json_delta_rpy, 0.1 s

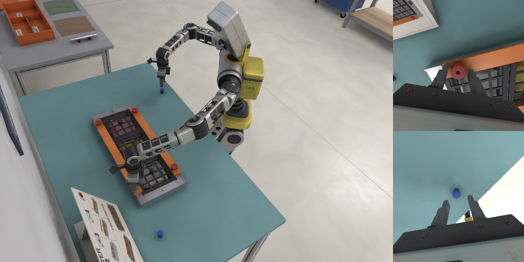R 433 -116 78, 0 0 -100, -1 -100 0, 44. L 425 628 73, 0 0 -100, 18 -98 0, 46. Base. Camera 178 1372 1267, 0 -69 -73, -99 -10 9

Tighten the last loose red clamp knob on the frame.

{}
